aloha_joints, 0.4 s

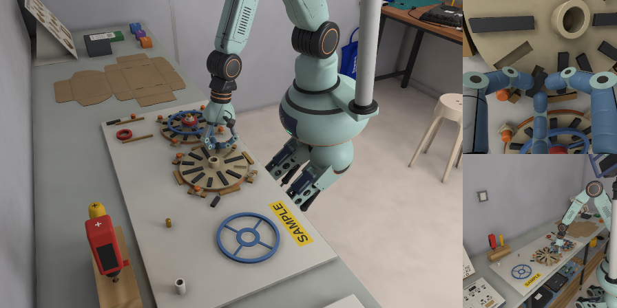R joints -22 19 127 -1 13 49, 369 179 36, 17 13 -98, 89 -45 9, 15, tips 0 -16 132, 13 8 132, -13 8 132. Torso joints 224. Base. Camera 603 1040 678, -25 -76 -60, -95 32 0
[-0.389, 0.334, 2.213, -0.017, 0.230, 0.853, 0.11, 0.000, -0.016, 0.132, 0.013, 0.008, 0.132, -0.013, 0.008, 0.132, 0.224, 0.000, 0.000, 0.000]

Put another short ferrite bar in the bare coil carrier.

[-0.384, 0.357, 2.224, -0.012, 0.185, 0.849, 0.00, 0.000, -0.014, 0.130, 0.012, 0.006, 0.131, -0.013, 0.005, 0.132, 0.224, 0.000, 0.000, 0.000]
